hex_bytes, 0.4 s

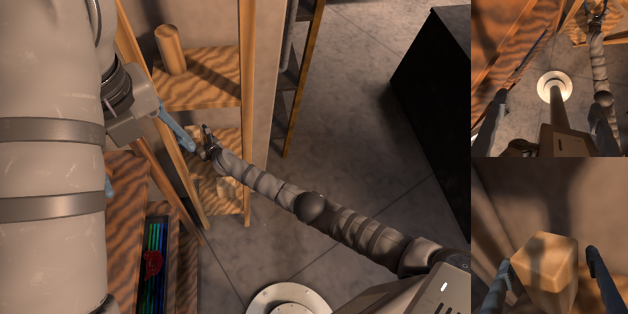R -212 947 654, -59 37 72, 77 0 63, 111. L -149 369 205, 0 100 0, 83 0 55, 124. Camera 1838, -3 86 50, 100 4 0

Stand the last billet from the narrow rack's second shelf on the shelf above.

8008018008008008006CD800801800800800800000
